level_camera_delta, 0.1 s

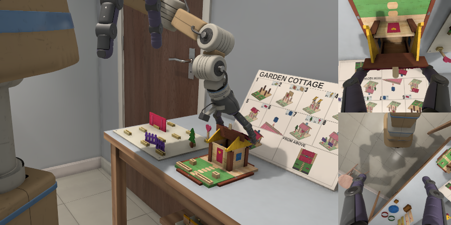R -43 31 436, 0 100 0, 34 0 94, 126, tips 0 -74 146, 0 74 147. L 207 322 928, 43 85 31, -57 -1 82, 108, tips 0 64 146, 0 -61 147. Base. Camera 417, 1 28 96, 100 -3 0

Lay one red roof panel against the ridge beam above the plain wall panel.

R500500500 L499505500500500500485t500493501i500510501 B500500500
